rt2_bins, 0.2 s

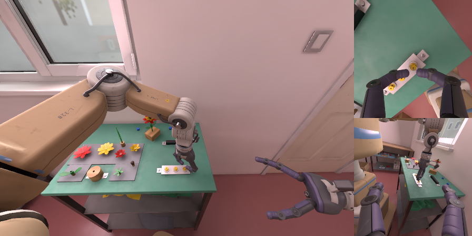R 356 -155 168, -8 97 -21, 97 12 19, 126, tips 0 -74 146, 0 74 147. L 403 105 34, 6 -3 -100, -36 -93 0, 13, tips 0 15 130, 0 -15 130. Base. Camera 112 30 530, 75 29 -60, 36 -93 0

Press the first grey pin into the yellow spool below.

0 128 128 128 128 128 128 0 128 128 128 128 128 128 128 128 128 128 128 128 231 128 126 128 128 130 128 128 128 128
